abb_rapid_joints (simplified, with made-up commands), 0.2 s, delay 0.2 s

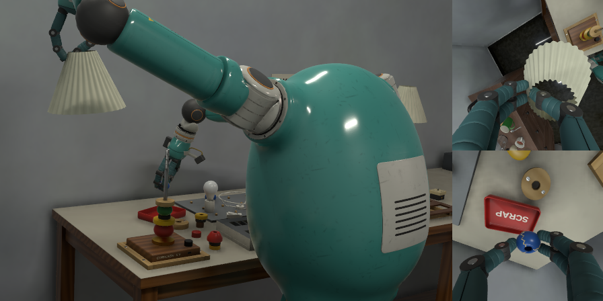R joints 82 33 -69 79 67 -70 -56, 577 -14 118, 29 17 -94, -50 86 1, 29, tips 0 -24 145, 12 22 146, -12 22 146. L joints 133 96 -86 97 -74 115 -100, 390 424 502, 13 17 -98, -61 -76 -22, 0, tips 0 9 145, 12 -6 147, -12 -6 146. Torso joints 473. Base. Camera -885 1181 601, 70 -69 -19, -69 -72 7
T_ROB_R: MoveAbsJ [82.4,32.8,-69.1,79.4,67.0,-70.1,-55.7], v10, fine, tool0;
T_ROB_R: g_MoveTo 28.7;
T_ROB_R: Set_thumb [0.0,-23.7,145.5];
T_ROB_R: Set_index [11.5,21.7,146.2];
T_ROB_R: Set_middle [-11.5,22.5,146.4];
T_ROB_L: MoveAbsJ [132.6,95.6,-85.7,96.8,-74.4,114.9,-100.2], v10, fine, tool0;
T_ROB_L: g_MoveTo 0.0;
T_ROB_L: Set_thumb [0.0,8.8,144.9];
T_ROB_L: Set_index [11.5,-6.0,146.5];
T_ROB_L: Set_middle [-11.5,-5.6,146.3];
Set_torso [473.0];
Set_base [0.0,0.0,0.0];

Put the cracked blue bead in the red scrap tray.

T_ROB_R: MoveAbsJ [78.6,29.8,-69.6,67.0,66.9,-63.2,-65.2], v300, fine, tool0;
T_ROB_R: g_MoveTo 13.7;
T_ROB_R: Set_thumb [0.0,-15.3,142.8];
T_ROB_R: Set_index [11.5,16.0,144.7];
T_ROB_R: Set_middle [-11.5,16.2,144.8];
T_ROB_L: Set_thumb [0.0,1.9,141.6];
T_ROB_L: Set_index [11.5,-0.4,144.3];
T_ROB_L: Set_middle [-11.5,-0.4,144.3];
Set_base [-0.1,-0.1,0.0];
